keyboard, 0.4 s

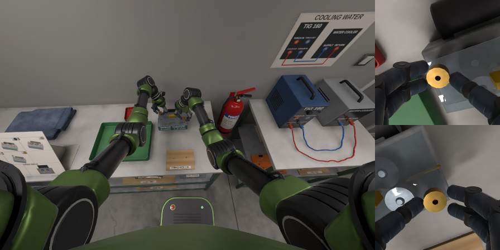R -21 757 540, 10 99 -2, 97 -10 -24, 26, tips 0 -24 144, 12 19 146, -12 19 146. L -189 756 591, -9 100 4, 91 10 -41, 24, tips 0 22 144, 12 -19 145, -12 -19 145. Base. Head 0 57. Camera 1719, 0 84 54, 100 0 0

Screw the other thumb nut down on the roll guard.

R> q46 index 0 2 0 middle 0 2 0 L> w1 q46 x1
